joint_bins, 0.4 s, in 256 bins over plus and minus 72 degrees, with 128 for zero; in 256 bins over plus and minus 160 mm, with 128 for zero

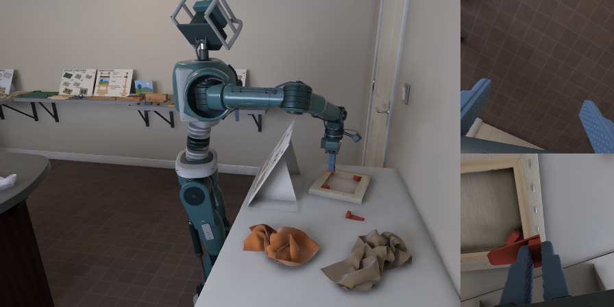R joints 95 35 -114 87 -85 69 75, 508 -186 128, 0 0 -100, -41 -91 0, 11. L joints 80 110 -106 79 -82 67 -33, 180 694 112, -1 0 -100, 0 100 0, 94. Torso joints 504. Base. Camera 97 -1384 649, 2 94 -35, 100 -3 -3

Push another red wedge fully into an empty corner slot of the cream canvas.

128 128 128 128 128 128 128 0 128 128 128 128 128 128 128 218 128 127 132 143
